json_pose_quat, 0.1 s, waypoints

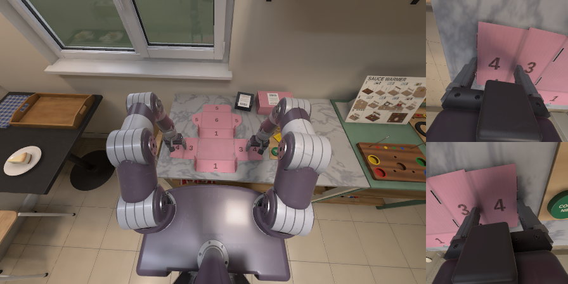R 453 -243 21, 0 5 -100, -1 -100 -5, 84. L 454 235 21, 0 -5 -100, 0 -100 5, 84. Base. Camera 12 2 857, 50 1 -86, 3 -100 0
{"right": {"position": [0.453, -0.243, 0.021], "rotation": [0.026, -1.000, 0.003, 0.001], "gripper": 0.084}, "left": {"position": [0.454, 0.235, 0.021], "rotation": [0.026, 1.000, 0.000, -0.001], "gripper": 0.084}, "base": [0.000, 0.000, 0.000]}

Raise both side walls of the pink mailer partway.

{"right": {"position": [0.452, -0.228, 0.051], "rotation": [0.035, -0.999, 0.000, 0.004], "gripper": 0.081}, "left": {"position": [0.453, 0.220, 0.051], "rotation": [0.036, 0.999, 0.003, -0.005], "gripper": 0.080}}
